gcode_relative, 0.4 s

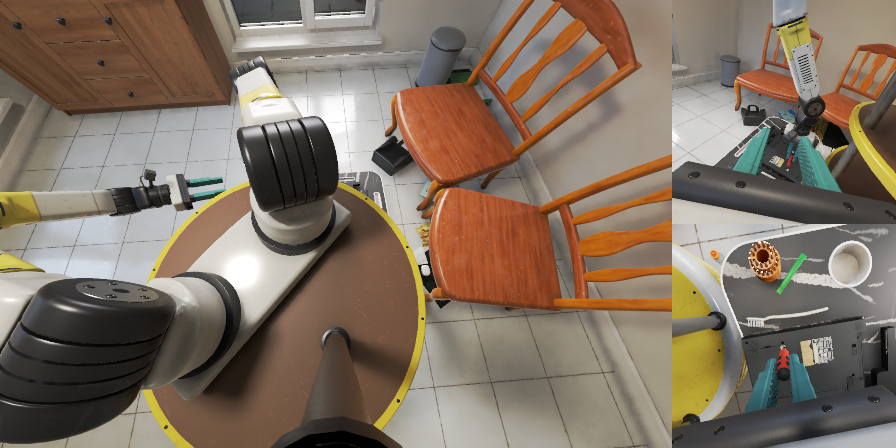R 263 -318 380, 0 0 -100, 75 -66 0, 16. L 456 -98 706, -39 -85 -34, -91 42 0, 40. Camera -100 -43 1375, 23 -28 -93, -77 -64 0

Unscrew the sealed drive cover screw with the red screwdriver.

T1 G91 G1 X0.5 Y0.0 Z0.1 A-0.1 B0.4 C45.1 S0.3
